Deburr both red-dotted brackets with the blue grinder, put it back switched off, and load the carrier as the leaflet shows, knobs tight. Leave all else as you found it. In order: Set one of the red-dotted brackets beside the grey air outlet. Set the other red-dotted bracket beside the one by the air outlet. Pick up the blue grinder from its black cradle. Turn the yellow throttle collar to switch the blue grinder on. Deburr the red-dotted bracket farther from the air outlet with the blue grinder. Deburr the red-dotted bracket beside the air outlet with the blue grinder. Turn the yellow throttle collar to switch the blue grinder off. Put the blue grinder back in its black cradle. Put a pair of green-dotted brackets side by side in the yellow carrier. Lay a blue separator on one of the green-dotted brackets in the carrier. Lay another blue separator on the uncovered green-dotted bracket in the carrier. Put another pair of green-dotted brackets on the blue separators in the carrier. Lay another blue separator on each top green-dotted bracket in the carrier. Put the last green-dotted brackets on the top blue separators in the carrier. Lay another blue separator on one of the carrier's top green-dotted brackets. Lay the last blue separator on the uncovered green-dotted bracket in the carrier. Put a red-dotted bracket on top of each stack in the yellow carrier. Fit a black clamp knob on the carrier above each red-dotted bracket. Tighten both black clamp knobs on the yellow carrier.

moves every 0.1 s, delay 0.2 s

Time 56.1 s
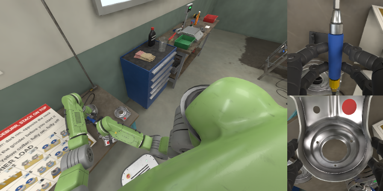C553 R437683311475595516411484457110t518436647i518562647m482562647r482437647e524641277 L402674331500600500450500414016t519516646i518484646m482484646r482516646e434620262

Ri501468501m501469501r501533501
Ri501468501m501469501r501533501
Ri501468501m501469501r501533501
Ri501468501m501470501r501533501
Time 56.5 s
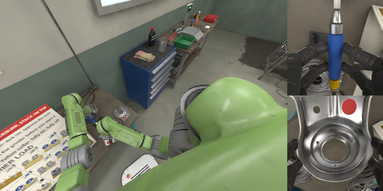C553 R437683311475595516411484457110t518436647i518562647m482562647r482437647e524641277 L401674331500600500450500414016t519516646i518484646m482484646r482516646e434620262

Ri501468501m501470501r501533501
Rt499519502i501468501m501469501r501533501
R506499497499501500500i501468501m501469501r501533501
R517501493498505500500i501468501m501470501r501533501
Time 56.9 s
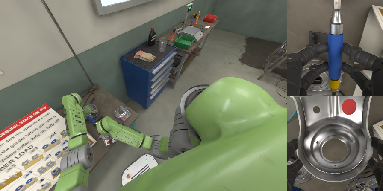C553 R437683311475595516411484457110t518436647i518562647m482562647r482437647e524641277 L401674331500600500450500414016t519516646i518484646m482484646r482516646e434620262

R529503490495512499500i501468501m501470501r501533501
R538502491492521498500i501468501m501470501r501533501
R539500495490528496500i501468501m501470501r501533501
R532499499489532495500i501468501m501470501r501533501
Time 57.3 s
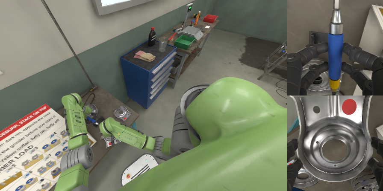C553 R446684308478596514407483468110t518436647i518562647m482562647r482437647e532641274 L402674331500600500450500414016t519516646i518484646m482484646r482516646e434620262

R519499506490534495500i501468501m501470501r501533501
R502499514491535494500i501468501m501470501r501533501
R486502521492535493500i501468501m501470501r501532501
R474508526493534493500i501468501m501470501r501532501
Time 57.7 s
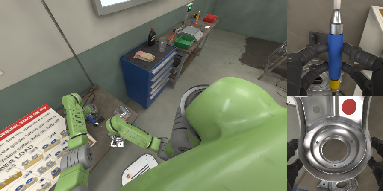C553 R456684309488599507402487516110t518436647i518562647m482562647r482437647e530641275 L401674332500600500450500414016t519516646i518484646m482484646r482516646e433620262

R473518524495529494500
R483529516497518496500
R494536505499507499500
R500532500
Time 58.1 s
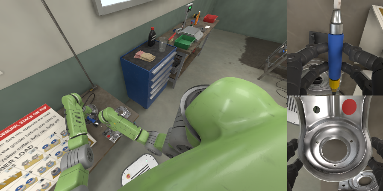C553 R448691319500600500419500558110t518436647i518562647m482562647r482437647e515639284 L402674331500600500450500414016t519516646i518484646m482484646r482516646e434620262

R502522498501500501500
R502510498
hold
hold
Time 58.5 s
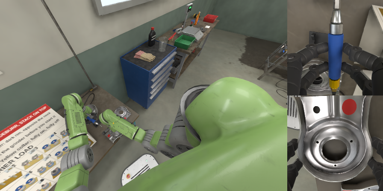C553 R447703320502600500421501562110t518436647i518562647m482562647r482437647e514639284 L402674331500600500450500414016t519516646i518484646m482484646r482516646e434620262

hold
hold
hold
hold
